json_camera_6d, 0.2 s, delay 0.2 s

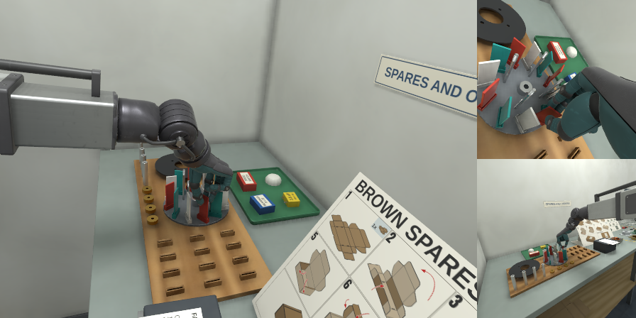R -77 88 729, -13 90 41, 62 -25 75, 10, tips 15 35 122, 23 60 122, 7 60 122, -8 32 76, -18 31 69. Base. Camera 1335, 9 -90 -43
{"arm": {"position": [-0.077, 0.088, 0.729], "rotation": [-0.777, -0.350, 0.524, 0.616, -0.247, 0.748], "gripper": 0.010, "thumb": [0.015, 0.035, 0.122], "index": [0.023, 0.060, 0.122], "middle": [0.007, 0.060, 0.122], "ring": [-0.008, 0.032, 0.076], "little": [-0.018, 0.031, 0.069]}, "base": [0.000, 0.000, 0.000]}

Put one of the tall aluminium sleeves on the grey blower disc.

{"arm": {"position": [-0.074, 0.057, 0.714], "rotation": [-0.777, -0.350, 0.524, 0.616, -0.247, 0.748], "gripper": 0.010, "thumb": [0.015, 0.035, 0.122], "index": [0.023, 0.060, 0.122], "middle": [0.007, 0.060, 0.122], "ring": [-0.008, 0.032, 0.077], "little": [-0.018, 0.032, 0.070]}, "base": [0.000, 0.000, 0.000]}
